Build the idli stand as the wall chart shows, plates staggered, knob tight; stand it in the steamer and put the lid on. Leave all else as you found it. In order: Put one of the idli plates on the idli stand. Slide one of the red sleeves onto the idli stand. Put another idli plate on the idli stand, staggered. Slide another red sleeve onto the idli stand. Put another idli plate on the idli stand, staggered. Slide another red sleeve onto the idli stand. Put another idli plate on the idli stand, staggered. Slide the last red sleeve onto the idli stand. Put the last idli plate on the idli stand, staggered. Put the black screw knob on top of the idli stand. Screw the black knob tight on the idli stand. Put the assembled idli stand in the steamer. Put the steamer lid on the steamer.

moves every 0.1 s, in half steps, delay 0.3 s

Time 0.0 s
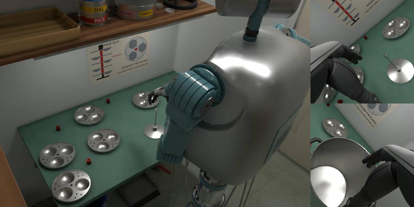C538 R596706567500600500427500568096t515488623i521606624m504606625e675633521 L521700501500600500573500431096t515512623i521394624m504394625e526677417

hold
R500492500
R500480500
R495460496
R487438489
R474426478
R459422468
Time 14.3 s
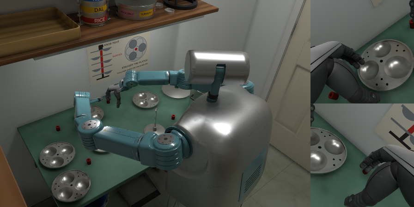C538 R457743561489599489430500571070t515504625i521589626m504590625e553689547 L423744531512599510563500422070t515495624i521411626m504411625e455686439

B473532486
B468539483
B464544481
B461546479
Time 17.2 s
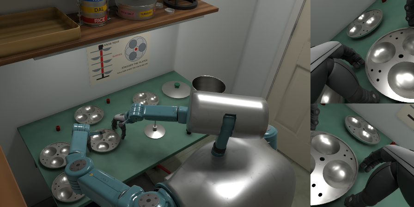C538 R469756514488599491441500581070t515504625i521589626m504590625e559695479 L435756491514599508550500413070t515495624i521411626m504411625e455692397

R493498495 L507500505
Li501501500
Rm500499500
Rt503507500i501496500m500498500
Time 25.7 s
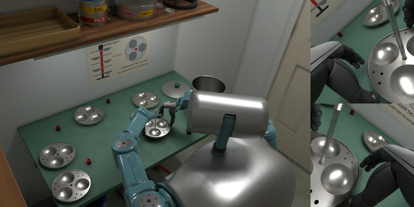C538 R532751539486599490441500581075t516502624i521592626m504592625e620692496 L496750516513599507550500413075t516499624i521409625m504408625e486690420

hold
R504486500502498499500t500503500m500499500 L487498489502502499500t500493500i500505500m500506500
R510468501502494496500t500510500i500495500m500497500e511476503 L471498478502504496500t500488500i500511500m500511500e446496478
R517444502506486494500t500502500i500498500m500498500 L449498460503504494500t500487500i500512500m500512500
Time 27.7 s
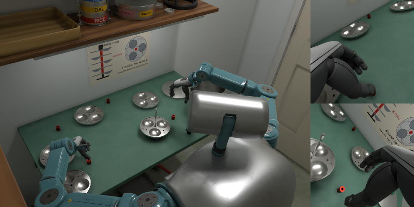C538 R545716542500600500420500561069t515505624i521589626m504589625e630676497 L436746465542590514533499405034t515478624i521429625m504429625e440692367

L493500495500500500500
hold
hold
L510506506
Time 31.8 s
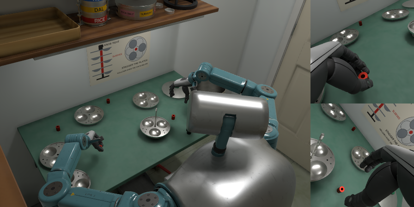C538 R545716542500600500420500561069t515505624i521589626m504589625e630676497 L457741479544588516534500406013t515467625i521441625m504438625e442690376

L573458555e524476558
L573456555502496499500t500498500i500501500m500502499
L570456554502494499500t500495499i500503499m500503499
L570456554500494500500t500493499i500504499m501504499
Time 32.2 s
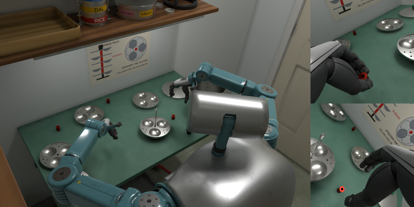C538 R545716542500600500420500561069t515505624i521589626m504589625e630676497 L473732491543589517537500407014t515468624i521440625m504438625e446685388

L573458555500494500500t500495499i500503499
L573456555t500496499i500501500m500502499e549472562
L572458553500496500500t500498499m500502499e556470560
L571462556500494500500i501500500e563474558
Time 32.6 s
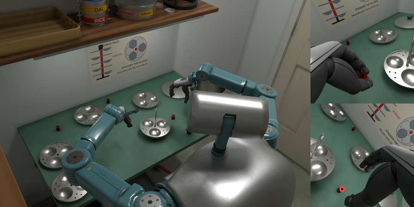C538 R545716542500600500420500561069t515505624i521589626m504589625e630676497 L489722503543588519541500409012t515467624i521441625m504439626e455681401

L574468557t500499500e571478556
L573478555501496502500
L569488552501494502500t500499500i499499500m500501499
L553496541
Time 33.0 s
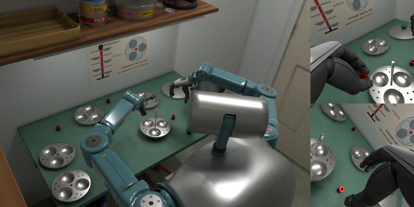C538 R545716542500600500420500561069t515505624i521589626m504589625e630676497 L505714515543588520544499410013t515467624i522441625m504438625e469675414

L537498527502498499500m500501500
L517500513
R499500498 L505500504
hold
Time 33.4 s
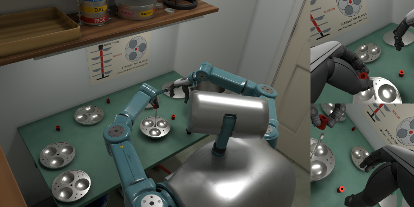C538 R545716542500600500420500561069t515505624i521589626m504589625e630676497 L516712524542588521546500411014t516468625i521440625m504438625e483674422

hold
L501502502499500510500
L504502502497500518500
L506504503496500521500
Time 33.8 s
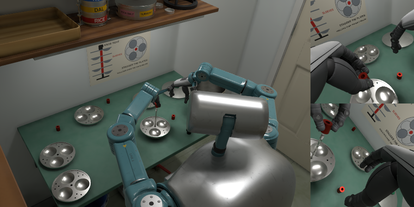C538 R545716542500600500420500561069t515505624i521589626m504589625e630676497 L517712524542588522546500411014t516468625i521440625m504438626e484674422

L504506502498500520500
L503510501498500513500
L501512502
L500512500
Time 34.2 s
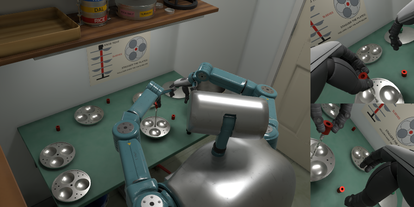C538 R545716542500600500420500561069t515505624i521589626m504589625e630676497 L517714525529594520546504411014t516468625i521440625m504438626e490672424

L500512500
L500510500
L500508500
hold
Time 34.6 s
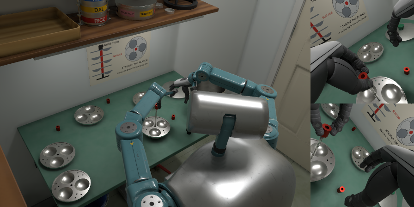C538 R545716542500600500420500561069t515505624i521589626m504589625e630676497 L518716525527594519546505411014t516468625i521440625m504438626e491673424

hold
hold
L500512500
L500528500
L500546500
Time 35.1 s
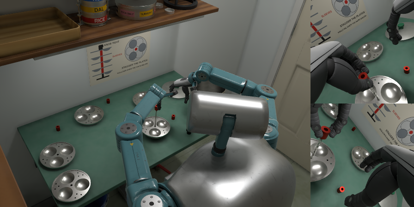C538 R545716542500600500420500561069t515505624i521589626m504589625e630676497 L518717525527594519546505411014t516468625i521440625m504438626e491674424

L500558500e507524500
L500564500
L500564500
L500564500
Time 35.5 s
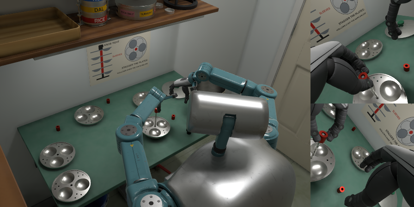C538 R545716542500600500420500561069t515505624i521589626m504589625e630676497 L518724525527594519546505411014t516468625i521440625m504438626e492678424

L500560500
L500552500
L502542499
L500526500
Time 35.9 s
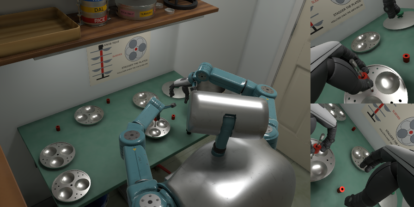C538 R545716542500600500420500561069t515505624i521589626m504589625e630676497 L517738525527594519546505411014t516468625i521440625m504438626e495685424

L498512501t500500499
L501504502t500499500m500501500
Lt500501500i500499500m500499500
Lt500501500i500498500m500498500
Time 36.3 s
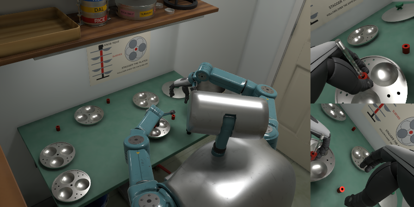C538 R545716542500600500420500561069t515505624i521589626m504589625e630676497 L517746525527594519546505411014t516468625i521440625m504438626e498689424

Lt500502500i500497500m500497500
Lt500503500i500497500m500497500
Lt500506500i500494500m500495500
hold
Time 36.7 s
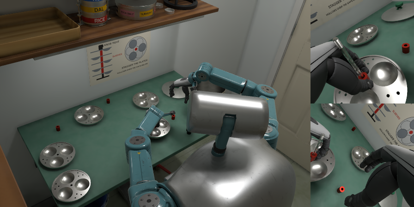C538 R545716542500600500420500561069t515505624i521589626m504589625e630676497 L518746525527594519546505411016t515469624i521439625m504437626e499689424

Lt500503500
hold
L499500498t500502500i500497500m500498499
L491496496t500508500i500492500m500493499
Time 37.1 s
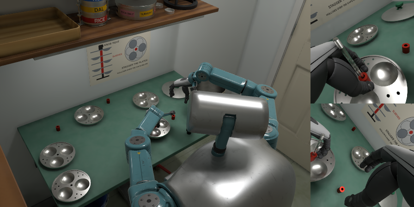C538 R545716542500600500420500561069t515505624i521589626m504589625e630676497 L518746525527594519546505411027t515474624i521433625m504432626e499689424

L483492491t500513500i500487501m500487500
L473486485t500517500i500484500m500484500
L466482481t500515500i500485500m500485500
L468482484e452484489
